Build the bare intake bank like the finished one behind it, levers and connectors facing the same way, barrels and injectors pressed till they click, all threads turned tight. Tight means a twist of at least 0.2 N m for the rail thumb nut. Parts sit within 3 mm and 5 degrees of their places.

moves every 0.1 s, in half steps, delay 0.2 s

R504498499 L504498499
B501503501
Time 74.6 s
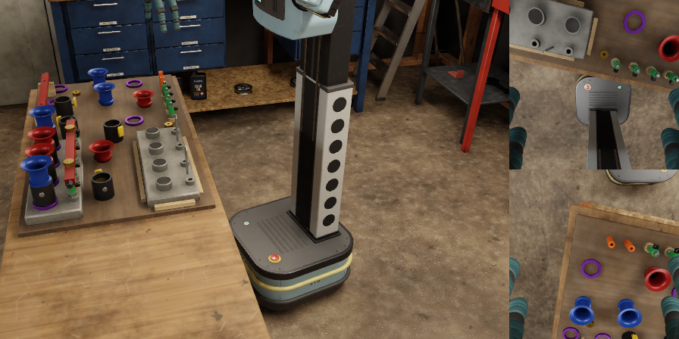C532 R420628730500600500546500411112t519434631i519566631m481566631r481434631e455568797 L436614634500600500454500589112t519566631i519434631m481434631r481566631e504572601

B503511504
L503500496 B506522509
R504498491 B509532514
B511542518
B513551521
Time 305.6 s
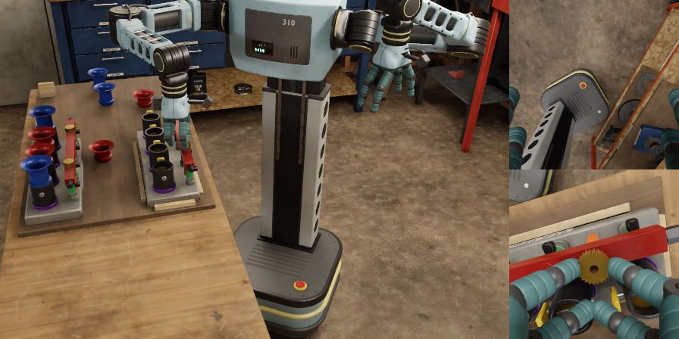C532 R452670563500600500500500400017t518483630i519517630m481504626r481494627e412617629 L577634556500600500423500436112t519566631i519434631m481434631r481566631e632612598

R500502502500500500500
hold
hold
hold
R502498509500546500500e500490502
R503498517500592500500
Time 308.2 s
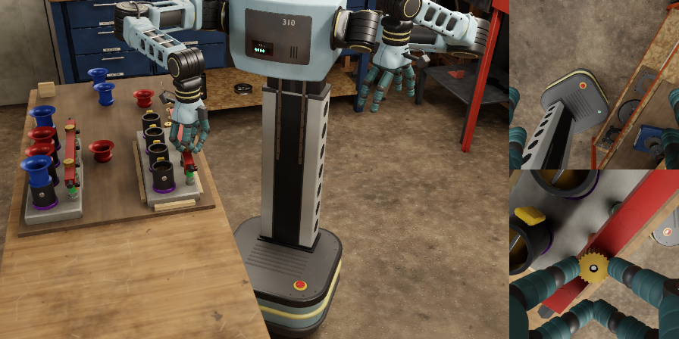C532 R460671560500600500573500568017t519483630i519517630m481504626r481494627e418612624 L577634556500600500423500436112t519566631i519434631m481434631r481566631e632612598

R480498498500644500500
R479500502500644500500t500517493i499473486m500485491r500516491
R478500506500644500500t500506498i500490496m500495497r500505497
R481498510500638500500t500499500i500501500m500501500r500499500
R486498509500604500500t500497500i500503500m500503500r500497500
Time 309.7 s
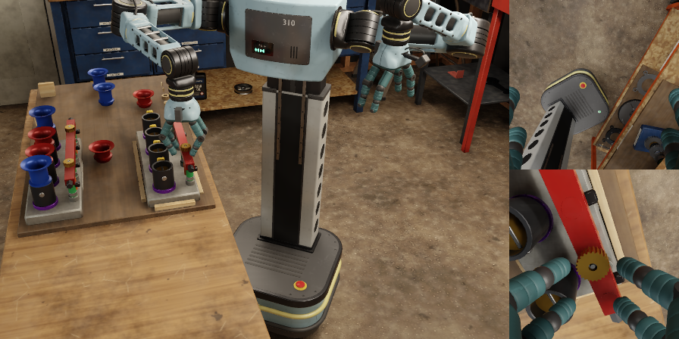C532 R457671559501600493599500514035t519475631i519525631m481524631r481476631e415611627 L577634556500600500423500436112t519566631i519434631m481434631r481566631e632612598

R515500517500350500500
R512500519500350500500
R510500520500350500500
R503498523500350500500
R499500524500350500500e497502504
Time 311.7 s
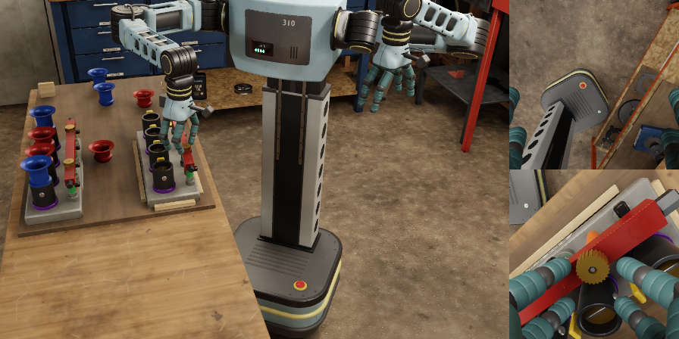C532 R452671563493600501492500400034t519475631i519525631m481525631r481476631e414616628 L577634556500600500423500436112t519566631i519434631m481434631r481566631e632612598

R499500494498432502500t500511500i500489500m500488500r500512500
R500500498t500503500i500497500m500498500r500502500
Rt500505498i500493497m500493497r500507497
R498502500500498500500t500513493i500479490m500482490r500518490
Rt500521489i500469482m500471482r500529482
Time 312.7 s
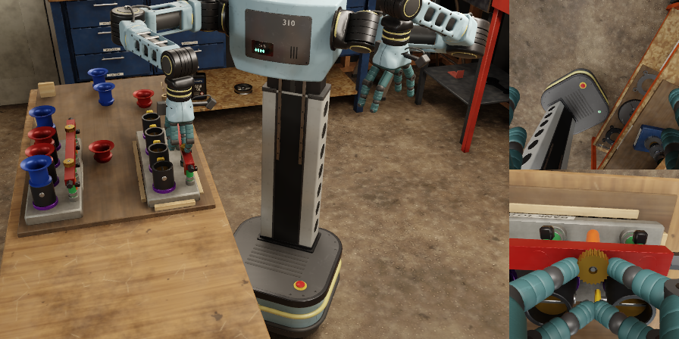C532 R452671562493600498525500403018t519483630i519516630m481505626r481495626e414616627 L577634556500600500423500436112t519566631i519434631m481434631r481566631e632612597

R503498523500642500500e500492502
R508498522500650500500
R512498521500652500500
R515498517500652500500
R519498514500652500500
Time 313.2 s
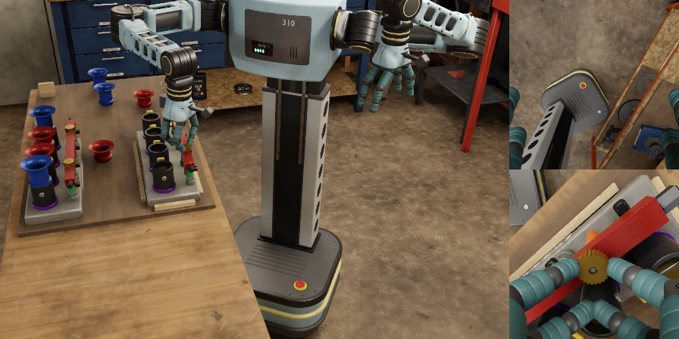C532 R453671566495600505431500428018t519483630i519516630m481505626r481495626e414616628 L577634556500600500423500436112t519566631i519434631m481434631r481566631e632612597

R520498510500652500500
R523498505500652500500
R522498501500652500500
R522498494498652500500e502492498
R520498490498652500500
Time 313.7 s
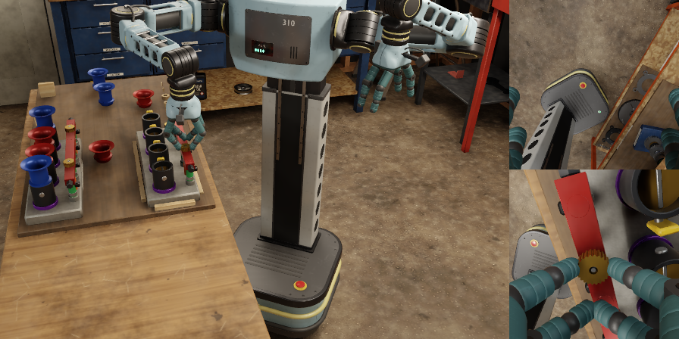C532 R457671567501600507402499519018t519483630i519517630m481505626r481495626e414616627 L577634556500600500423500436112t519566631i519434631m481434631r481566631e632612597

R517498487498652500500
R514498482498652498500
R508498481498652498500
R504498480500652500500
R498498479500652500500
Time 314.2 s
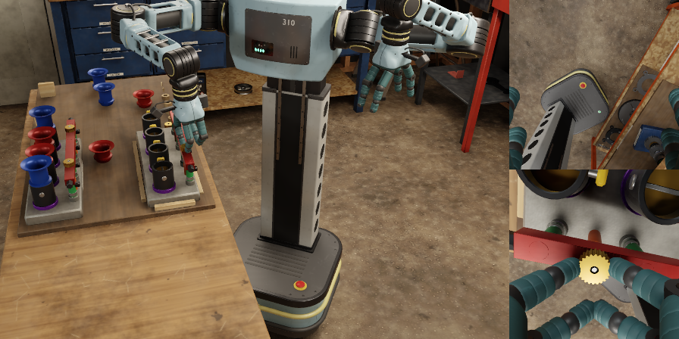C532 R461671564507600501484500599017t519483629i519517630m481505626r481495626e414615627 L577634556500600500423500436112t519566631i519434631m481434631r481566631e632612598

R494498480500652500500
R490498481498652500500t499520491i500467482e502486500
R485498485498652500500
R482498488498652500500
R481498492500652500500
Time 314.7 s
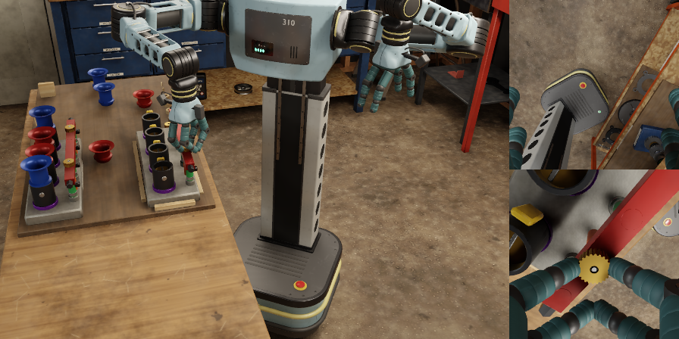C532 R459671560505600495574500567017t518483630i519517630m481505626r481495626e415613627 L577634557500600500423500436112t519566631i519434631m481434631r481566631e632612598

R478498497500652500500
R479498502500652500500t500511496i500482493m500490495r500510495
R478498506500652502500t500501500i500501500m500499500r500499500
R484500509500630500500t500498500i500502500m500502500r500498500e506476499
R488500508500590500500t500497500i500504500m500504500r500496500e511462498
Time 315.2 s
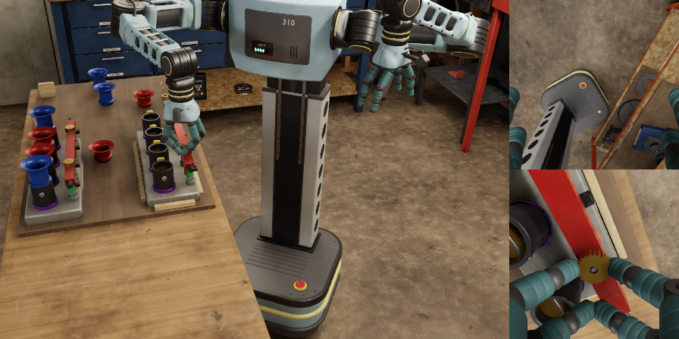C532 R455671559498600493593500463019t518482630i519517630m481506627r481494626e415611627 L577634557500600500423500436112t519566631i519434631m481434631r481566631e632612598

Rt500494500i500506500m500511502r500490502e510462500
R499496504500510500500t500493500i500507500m500514503r500487503
R504494501500468500500t501493500i500504500m500514503r500487503
R509494498500418500500t501499501i500502501m500510503r500491503
R513496497500380500500m500506502r500494502
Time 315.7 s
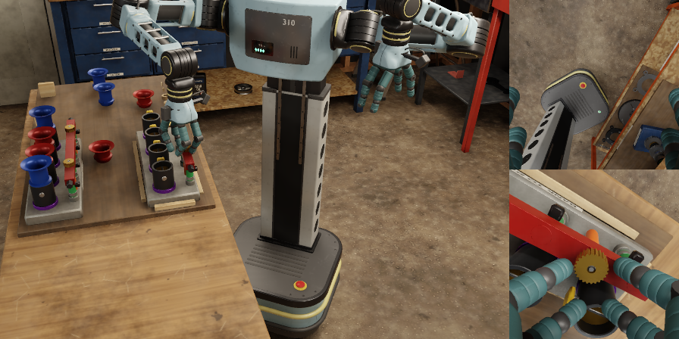C532 R454671559496600494576500434035t518474630i519524630m481518629r481482629e416605627 L577634556500600500423500436112t519566631i519434631m481434631r481566631e632612598

R517498497500358500500m500504501
R520498500500352500500
R522500505500350500500r500498500e501512496
R520498510498350500500e501508496
R518500514498350500500r500499500
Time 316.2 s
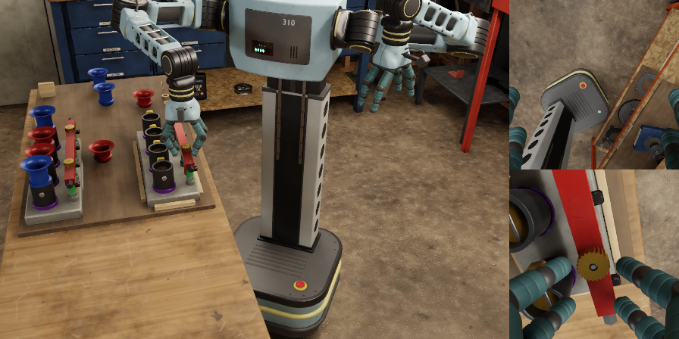C532 R458671559503600494594500535034t519475631i519525631m481525631r481476631e416608627 L577634556500600500423500436112t519566631i519434631m481434631r481566631e632612598

R514500519498350500500
R510500522500350500500
R505498524500350500500
R501500525500350500500
R497500524500350500500
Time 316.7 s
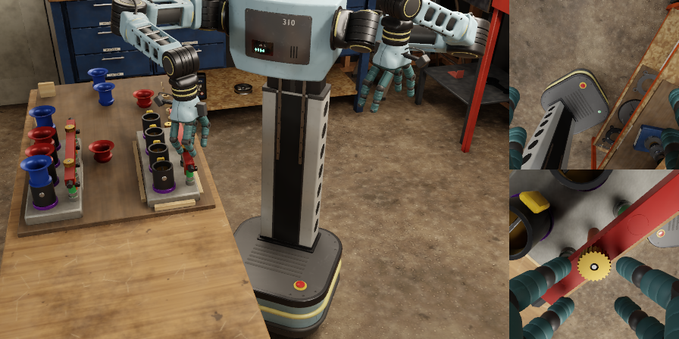C532 R461671562507600499522500597034t519475631i519525631m481525631r481475631e415611627 L577634556500600500423500436112t519566631i519434631m481434631r481566631e632612598

R493500523500350500500
R488500520500350500500e500502500
R484500519500350500500
R481498514500350500500
R479498512500350500500
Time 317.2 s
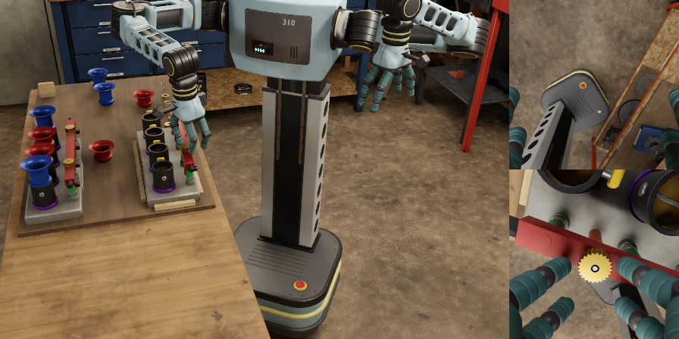C532 R459671566504600505424500565034t519475631i519525631m481525631r481475631e415612627 L577634556500600500423500436112t519566631i519434631m481434631r481566631e632612598

R478498506500350500500
R477500501500350500500
R478500495500350500500
R479500492500350500500
R484500488500350500500e502496498
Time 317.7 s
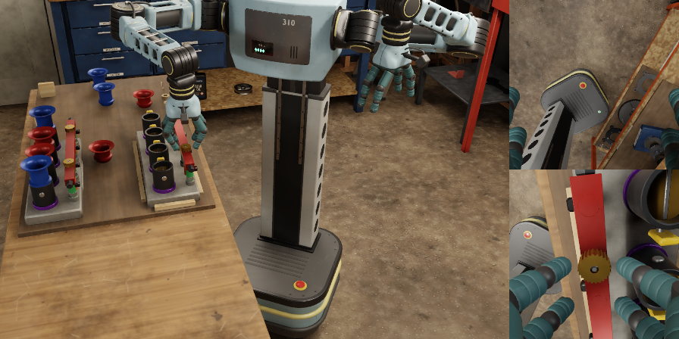C532 R454671567497600506412500452034t519475631i519525631m481525631r481475631e414614628 L577634556500600500423500436112t519566631i519434631m481434631r481566631e632612598

R487500485500350500500
R491498484500350500500
R494498482500350500500
R497500485500372500500t500512500i500487500m500488500r500511500
R500502490500412500500r500512500
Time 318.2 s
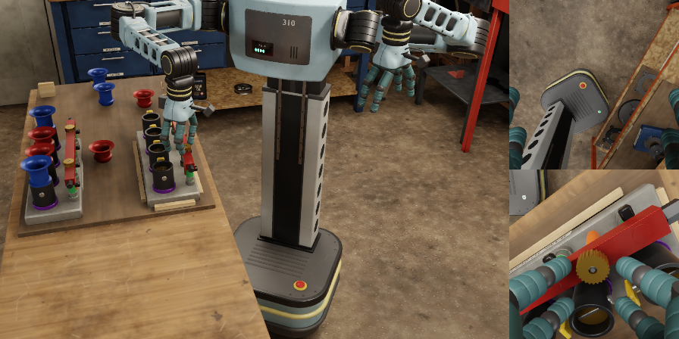C532 R452671563493600501492500400034t519475631i519525631m481525631r481475631e414614628 L577634556500600500423500436112t519566631i519434631m481434631r481566631e632612598

R501502496500452500500t500511500m500488500r500512500
Rt500505497i500493496m500494497r500506497
Rt499513493i500479489m500485491r500516491
Rt499521488i500468480m500475484r500525484
hold
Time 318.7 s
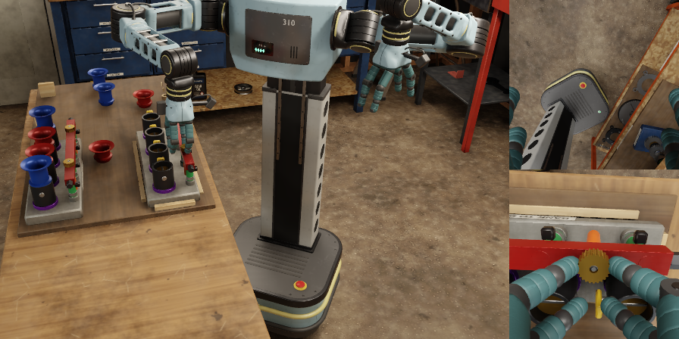C532 R452671562493600498532500405019t519482631i519517631m481511629r481489629e414615627 L577634556500600500423500436112t519566631i519434631m481434631r481566631e632612598

Rt500524489i500467481m500481489r500519489
R497496504498508500500
R498496510498548500500
R497498516500596500500
R500498520500632500500
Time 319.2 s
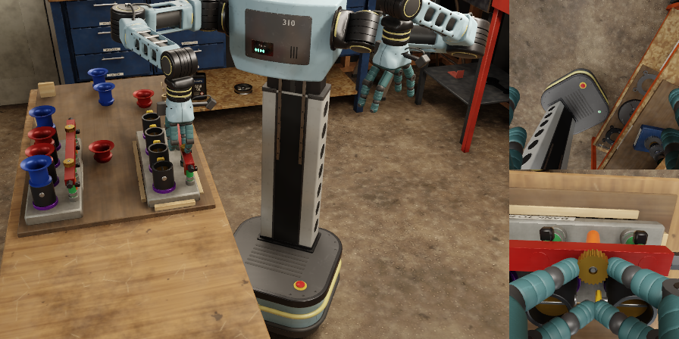C532 R452671562493600498518500402017t519483630i519516630m481505626r481495626e414615628 L577634556500600500423500436112t519566631i519434631m481434631r481566631e632612598

R503498523500646500500e502492498
R510498522500650500500
R512498519500652500500
R517498516500652500500
R520498512500652500500
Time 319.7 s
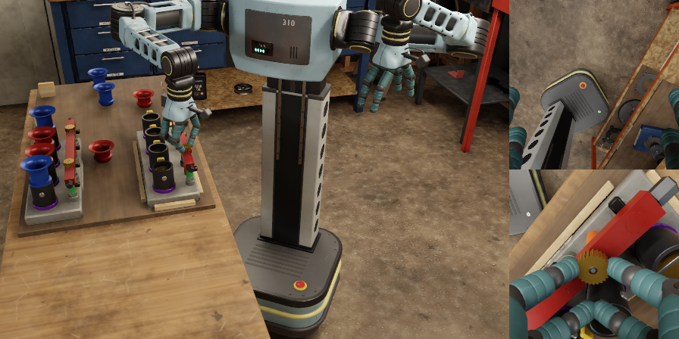C532 R453672566495600505431500428017t519483630i519516631m481505626r481495626e414614628 L577634556500600500423500436112t519566631i519434631m481434631r481566631e632612598

R521498508498652500500
R522498503498652500500
R523498499498652500500e502492498
R522498494500652498500e505492495
R519498490500652498500e505490497
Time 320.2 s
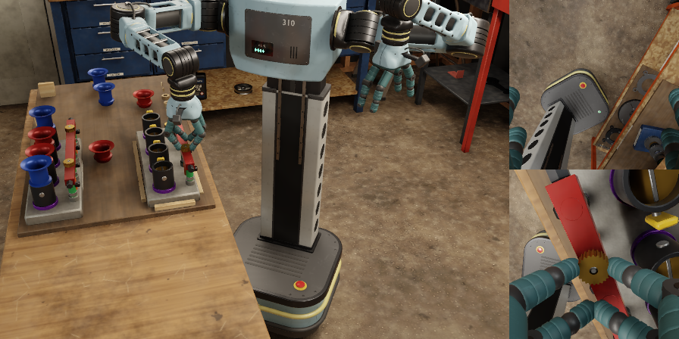C532 R458672567502600506408500540017t518483630i519517631m481505626r481495626e414614628 L577634556500600500423500436112t519566631i519434631m481434631r481566631e632612598

R515498485500652498500
R510498482498652500500t500522490i499466480
R506498481498652500500
R502498480498652500500
R498498479500652500500
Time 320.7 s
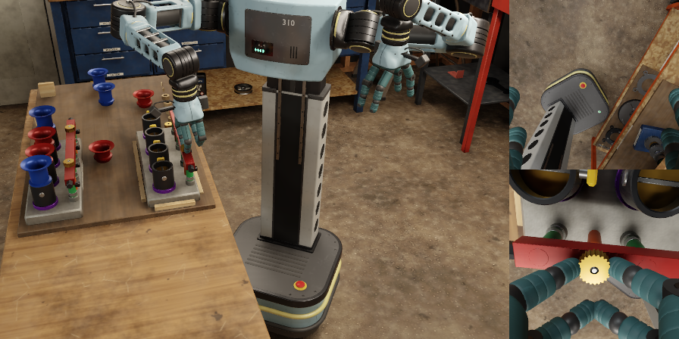C532 R461672563507600500495500600017t519483630i519517631m481505626r481495626e415612627 L577634557500600500423500436112t519566631i519434631m481434631r481566631e632612598

R492498480500652500500e507482497
R487498483500652500500e507480497
R484498487498652500500e504482499
R482498490498652500500
R478498495498652500500
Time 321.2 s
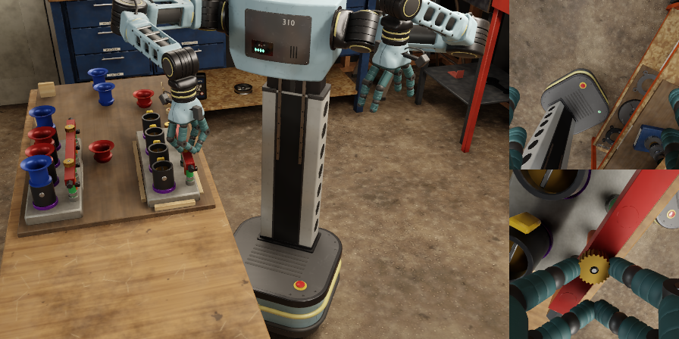C532 R459672560504600495581500558017t519483630i519517631m481505626r481495626e416609627 L577634556500600500423500436112t519566631i519434631m481434631r481566631e632612598

R478498499500652500500t500517493i499473487m500486492r500514492
R479498504500652500500t500506498i500490497m500495498r500505498
R480498508500646500500t500499500i500501500m500501500r500499500
R486498507500610502500t500497500i500503500m500503500r500497500
R491498506500568502500t500496500i500505500m500505500r500495500
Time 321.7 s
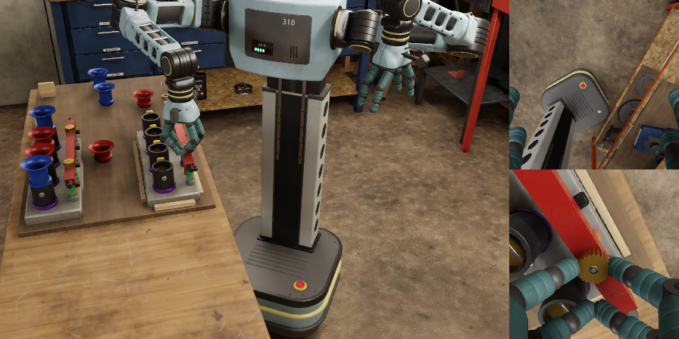C532 R454672559497600494584499446021t519481631i519518631m481507627r481493627e416607628 L577634557500600500423500436112t519566631i519434631m481434631r481566631e632612598

R497498504500526500500t500494500i500507500m500512503r500488503
R500496502500492500500t500493500m500514504r500486504
R506494499500442500500t500495501m500513504r500487504
R511494496500398500500t500500501r500491502e503502496
R517496497500366500500t500502500m500505501
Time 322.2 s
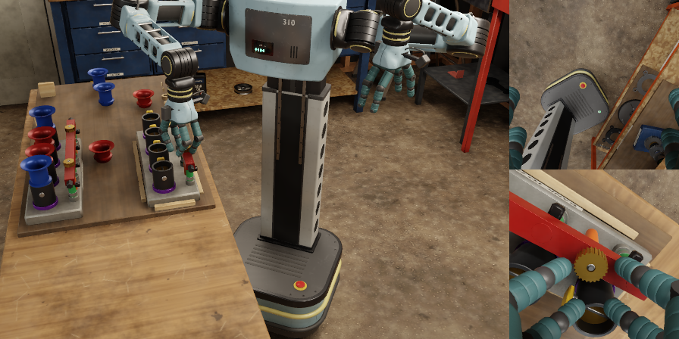C532 R454671559496600494583500445036t519473631i519525631m481521630r481479630e416606627 L577634556500600500423500436112t519566631i519434631m481434631r481566631e632612598

R520498500500354500500
R522500505500352500500
R521500508500350500500
R518500512500350500500
R515500515500350500500m500501500
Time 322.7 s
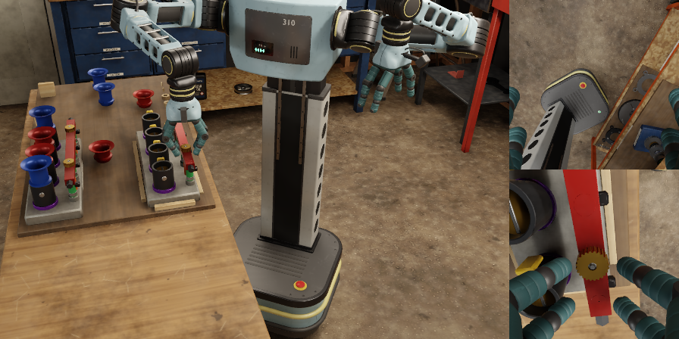C532 R458671559503600494594500535034t519475631i519525631m481524631r481476631e416608627 L577634556500600500423500436112t519566631i519434631m481434631r481566631e632612598

R512498519498350500500
R508500522500350500500
R503500523500350500500e498508502
R499500524500350500500e500506498
R495498523500350500500e497502504
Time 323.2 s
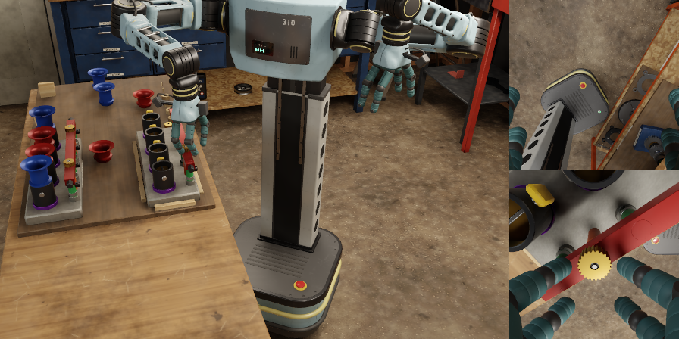C532 R461671563507600500501500600034t519475631i519525631m481525631r481476631e415612627 L577634556500600500423500436112t519566631i519434631m481434631r481566631e632612598

R491498523500350500500
R486500519500350500500
R482500517500350500500
R479500512500350500500
R478498510500350500500
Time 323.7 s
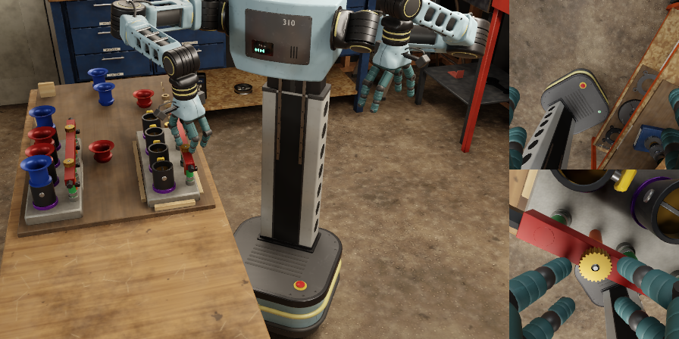C532 R459671567504600506417500556034t519475631i519525631m481525631r481476631e414613627 L577634556500600500423500436112t519566631i519434631m481434631r481566631e632612598

R477498503500348500500
R478500499500348500500
R480500496500350500500e503498496
R481500492500350500500
R484498487500350500500
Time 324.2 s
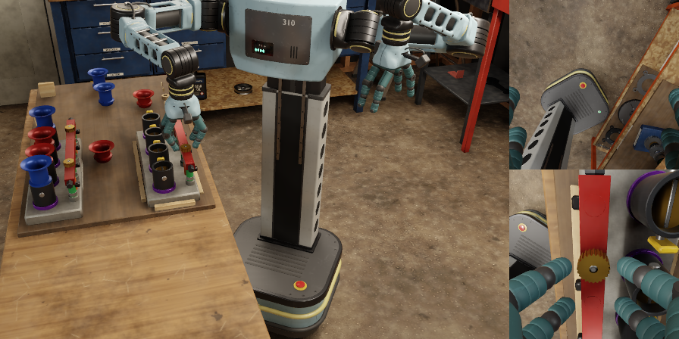C532 R454671567496600505418500442034t519475631i519525631m481525631r481476631e414614628 L577634556500600500423500436112t519566631i519434631m481434631r481566631e632612598

R487500483500350500500
R494500482500350500500
R497500483500356500500t500505500i500494500m500495500r500505500
R499500487500392502500t500511500i500488500m500489500r500511500
R500500492500432502500t500511500i500488500m500489500
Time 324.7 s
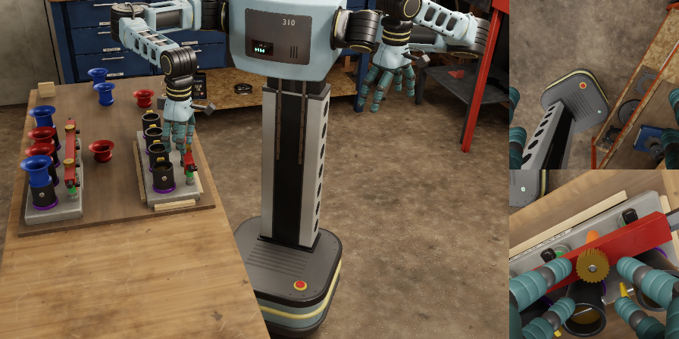C532 R452671563493600500502500400033t519476631i519525631m481525631r481476631e414615628 L577634556500600500423500436112t519566631i519434631m481434631r481566631e632612598

Rt500501500i500496499m500497500r500503500
R500500500500488500500t500507496i500488494m500490495r500510495
Rt500516492i500475487m500479489r500521489
Rt500522489i500469482m500472483r500528483
Ri500471484m500479488r500520488
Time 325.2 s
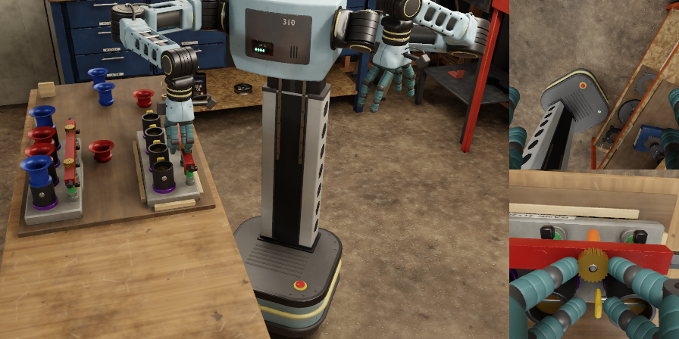C532 R452671562493600498532500405019t519482630i519517630m481509627r481491627e414615627 L577634556500600500423500436112t519566631i519434631m481434631r481566631e632612598

Rt500523490i500468483m500481489r500518489
hold
hold
R497496504i500468482
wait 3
R498498510498550500500
R498498518498598500500e500492502
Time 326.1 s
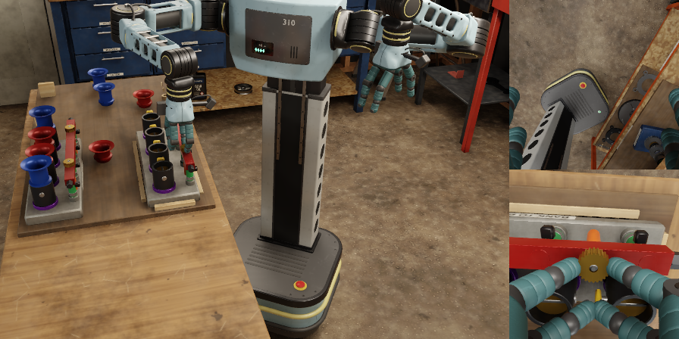C532 R452671562493600498532500405017t519483630i519517630m481505626r481495626e414615627 L577634556500600500423500436112t519566631i519434631m481434631r481566631e632612598

R499498522500636498500
R503498523500648498500
R508498522500652498500
R512498521500652500500
R517498518500652500500
